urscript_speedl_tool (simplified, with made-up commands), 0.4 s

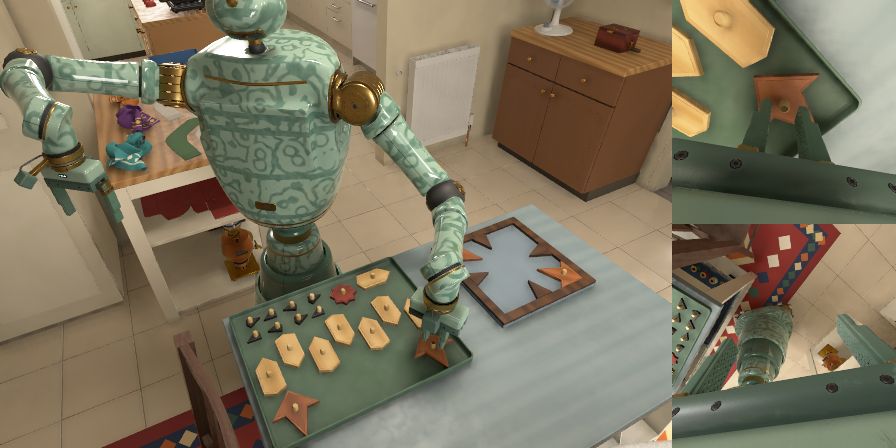R -537 549 739, 0 100 0, -97 0 26, 110. L 177 826 598, 0 100 1, 82 1 -58, 27. Base. Camera 1670, -3 63 77, 100 5 0

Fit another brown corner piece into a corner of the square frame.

right: speedl(in_tool([0.000, 0.000, 0.000, 0.00, 0.00, 0.00]), a=5)
right: rq_move(0)
left: speedl(in_tool([0.000, 0.000, 0.029, 0.00, 0.00, 0.00]), a=5)
left: rq_move(193)
set_base([0.000, 0.000, 0.000])
